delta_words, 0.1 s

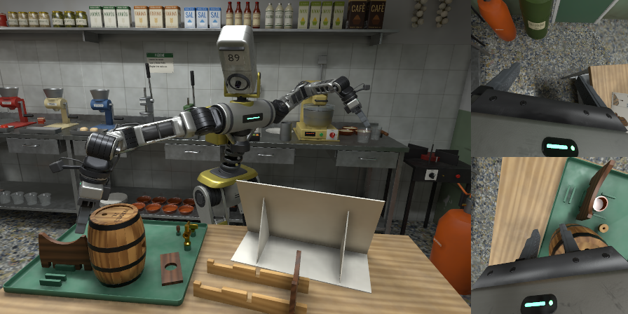R -386 388 672, -30 94 -14, -42 0 91, 40. L 606 237 1360, 58 78 -22, -35 0 -94, 110. Base. Camera 1403, 0 29 96, 100 -2 0

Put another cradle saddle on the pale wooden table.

R left 39 down 18 away 32 cw 11 L right 0 B500500500
